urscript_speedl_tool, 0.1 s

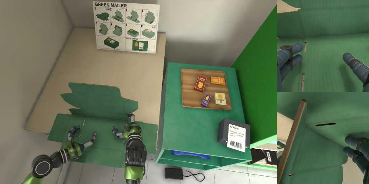R -121 824 286, -56 56 62, -59 25 -76, 80, tips 0 -51 145, 12 47 144, -12 45 147. L -299 816 235, 21 49 85, 96 8 -28, 73, tips 0 46 146, 12 -44 147, -12 -45 147. Base. Camera 859, -3 87 49, 100 4 0

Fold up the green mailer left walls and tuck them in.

speedl(in_tool([0.000, 0.000, 0.000, 0.00, 0.00, 0.00]), a=5) # right
rq_move(94) # right
set_thumb([0.000, 0.000, 0.000]) # right
set_index([0.000, 0.010, 0.008]) # right
set_middle([0.000, 0.000, 0.000]) # right
speedl(in_tool([0.015, -0.226, 0.019, -0.66, -0.21, 0.23]), a=5) # left
rq_move(130) # left
set_thumb([0.000, -0.078, -0.010]) # left
set_index([0.000, 0.055, -0.005]) # left
set_middle([0.000, 0.055, -0.005]) # left
set_base([0.000, 0.000, 0.00])
